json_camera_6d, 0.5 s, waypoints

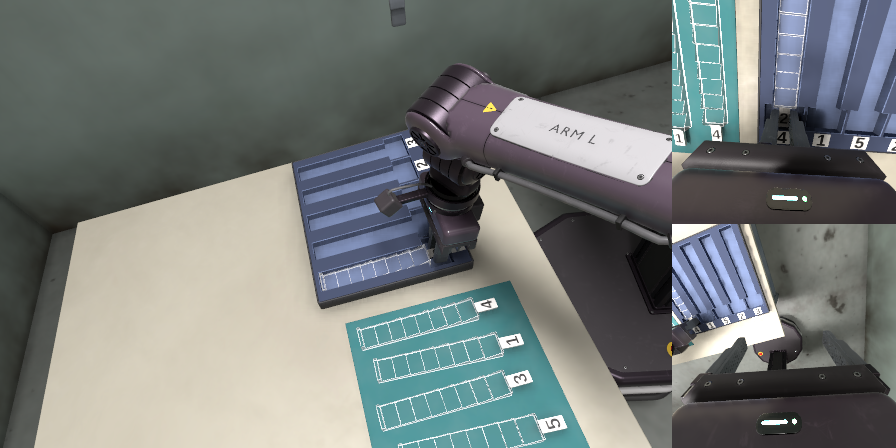R 91 -350 703, 20 57 80, 1 -82 58, 110. L 156 38 700, 6 60 80, -19 -78 60, 14. Camera 636, -20 -57 -80
{"right": {"position": [0.091, -0.350, 0.703], "rotation": [-0.981, 0.108, 0.163, 0.006, -0.818, 0.576], "gripper": 0.110}, "left": {"position": [0.156, 0.038, 0.700], "rotation": [-0.980, 0.186, -0.067, -0.188, -0.778, 0.599], "gripper": 0.014}}

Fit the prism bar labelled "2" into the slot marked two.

{"right": {"position": [0.091, -0.350, 0.703], "rotation": [-0.981, 0.107, 0.163, 0.006, -0.817, 0.576], "gripper": 0.110}, "left": {"position": [0.144, 0.006, 0.653], "rotation": [-0.980, 0.185, -0.069, -0.190, -0.783, 0.593], "gripper": 0.000}}
